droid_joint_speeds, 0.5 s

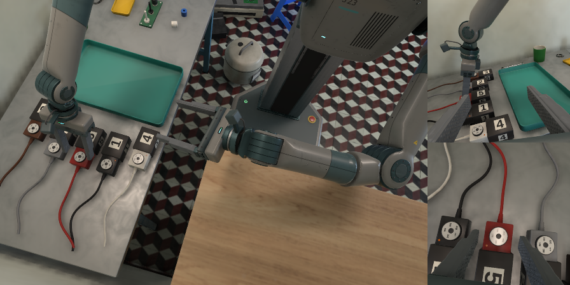R joints -52 120 4 77 137 -28 -18, 605 -697 871, 35 0 -94, -2 -100 0, 70. L joints 67 -8 -73 82 -91 40 -27, 493 -414 1047, -16 -92 -35, -98 17 0, 100. Torso joints 707. Camera 782 -270 1737, -35 -3 -93, -26 96 7

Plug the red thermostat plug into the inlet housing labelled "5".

[0.27, 0.01, -0.17, 0.10, -0.05, -0.07, 0.04, 0.45, 0.00, 0.00, 0.00, -0.01, 0.01, 0.00, -0.01, 0.22, -0.001]
